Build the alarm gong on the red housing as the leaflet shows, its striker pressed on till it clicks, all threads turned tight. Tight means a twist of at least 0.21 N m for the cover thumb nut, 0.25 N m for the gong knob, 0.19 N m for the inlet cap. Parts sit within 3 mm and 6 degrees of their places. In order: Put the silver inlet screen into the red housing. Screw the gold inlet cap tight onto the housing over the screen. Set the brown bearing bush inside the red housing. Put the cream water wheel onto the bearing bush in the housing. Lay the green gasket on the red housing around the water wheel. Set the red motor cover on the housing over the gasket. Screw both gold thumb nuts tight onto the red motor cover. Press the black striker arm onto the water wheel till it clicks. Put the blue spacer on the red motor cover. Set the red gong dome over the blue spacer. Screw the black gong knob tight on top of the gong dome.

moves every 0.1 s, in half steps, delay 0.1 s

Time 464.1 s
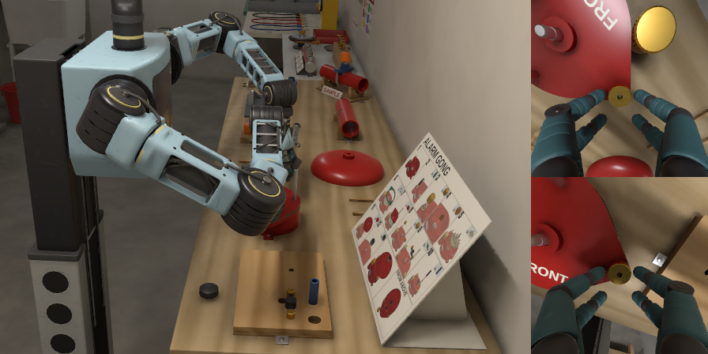C524 R502664563500600500551500414034t518475631i519525631m481525630r481475631e496619488 L510664615500600500424500564034t519526631i519475631m481475630r481525631e470585675

R518498484500344500500e516458483 L476498505502348499500e482504510
R521498487500340500500r500501500e515458487 L473498502502344499500r500499500e485502507
R523500493500340500500e515460493 L474498495502344499500e491500505
R523500499500340500500m500499500e513464500 L474498489500344500500e494502500
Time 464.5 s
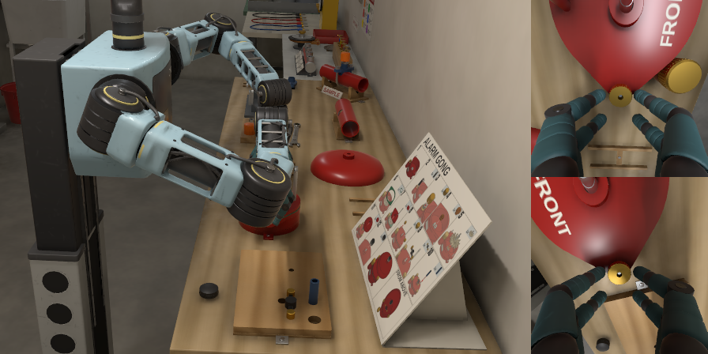C524 R505664561500600500598500483034t518475631i519525631m481526631r481475631e499613485 L506664616500600500401500486034t519525631i519475631m481475631r481525631e466586676

R523498506500340500500e512468507 L478498484500344500500
R520498511500340500500e512470513 L482498480499344498500
R517498516500340500500e512472517 L485500477499344498500
R514498519500338500500e510474520 L489500476499344498500
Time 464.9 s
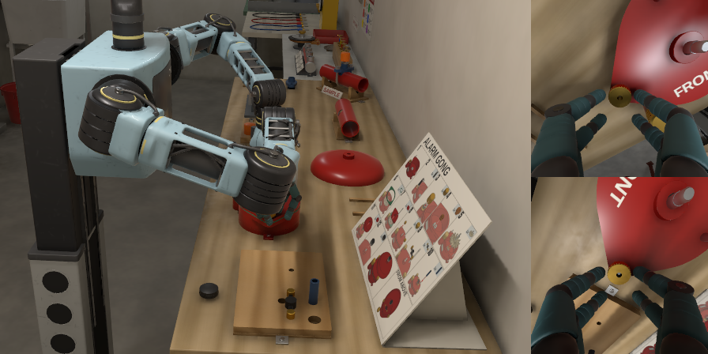C524 R509664562500600500576500565034t518475631i519525631m481525631r481475631e501608486 L503664613500600500446500416034t519525631i519475631m481475631r481525631e466587676

R508498520501338502500e509474522 L494498475500344500500
R503498522500338500500 L500498473500344500500
R496500522500340500500 L505498474500344500500
R492500523500340500500 L510500476500344500500
